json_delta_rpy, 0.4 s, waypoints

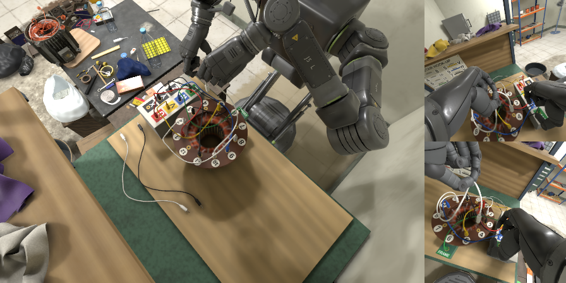R 412 -78 272, 0 35 -94, 100 -4 -2, 15, tips 17 26 106, 17 68 107, 6 44 74, -10 40 66, -21 39 60. L 454 1 364, 16 -38 -91, -98 0 -17, 0, tips 18 -39 107, 19 -52 108, 7 -45 63, -10 -43 56, -22 -42 51. Base. Camera 687 294 832, -23 -29 -93, -74 67 -2

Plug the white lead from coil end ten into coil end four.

{"right": {"position": {"x": 31.1, "y": 37.6, "z": 3.3}, "rotation": {"roll": 1.0, "pitch": 4.0, "yaw": 7.5}, "thumb": {"thumb_x": 0.1, "thumb_y": -0.2, "thumb_z": -0.1}, "index": {"index_x": -0.4, "index_y": 0.0, "index_z": -0.1}, "middle": {"middle_x": 0.0, "middle_y": 0.1, "middle_z": -0.1}, "ring": {"ring_x": 0.0, "ring_y": 0.1, "ring_z": -0.1}, "little": {"little_x": 0.2, "little_y": 0.0, "little_z": 0.1}}, "left": {"position": {"x": 1.5, "y": 0.4, "z": -0.5}, "rotation": {"roll": -0.1, "pitch": 0.0, "yaw": 0.0}, "thumb": {"thumb_x": 2.9, "thumb_y": -17.7, "thumb_z": -12.7}, "index": {"index_x": 3.9, "index_y": 16.5, "index_z": -12.4}, "middle": {"middle_x": 0.0, "middle_y": 0.2, "middle_z": 0.6}, "ring": {"ring_x": 0.0, "ring_y": 0.1, "ring_z": -0.1}, "little": {"little_x": 0.4, "little_y": 0.0, "little_z": 0.1}}, "base": {"forward": 0.0, "left": -0.1, "turn_left": 0.0}}
